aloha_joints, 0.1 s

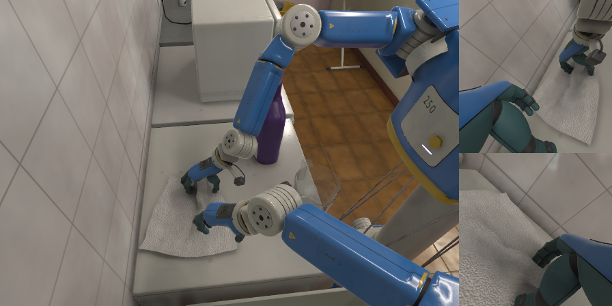R joints 96 26 -124 76 58 -39 105, 687 -61 20, 3 -1 -100, 100 -9 3, 59, tips 15 10 124, 21 85 125, 4 84 125. L joints 76 63 -79 98 72 -45 33, 640 147 148, 0 0 -100, -88 47 -1, 60, tips 15 -9 124, 21 -84 125, 4 -84 125. Torso joints 653. Base. Camera 653 447 763, -7 -66 -75, -99 10 0
[1.327, 1.093, -1.387, 1.718, 1.249, -0.783, 0.569, 0.62, 0.015, -0.009, 0.124, 0.021, -0.084, 0.125, 0.004, -0.084, 0.125, 1.677, 0.462, -2.172, 1.329, 1.013, -0.679, 1.827, 0.62, 0.015, 0.010, 0.124, 0.021, 0.085, 0.125, 0.004, 0.084, 0.125, 0.653, 0.000, 0.000, 0.000]

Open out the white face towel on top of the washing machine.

[1.328, 1.091, -1.388, 1.714, 1.251, -0.783, 0.567, 0.62, 0.015, -0.009, 0.124, 0.021, -0.084, 0.125, 0.004, -0.085, 0.125, 1.673, 0.464, -2.171, 1.336, 1.004, -0.681, 1.836, 0.70, 0.015, 0.006, 0.124, 0.021, 0.087, 0.125, 0.004, 0.090, 0.126, 0.653, 0.000, 0.000, 0.000]
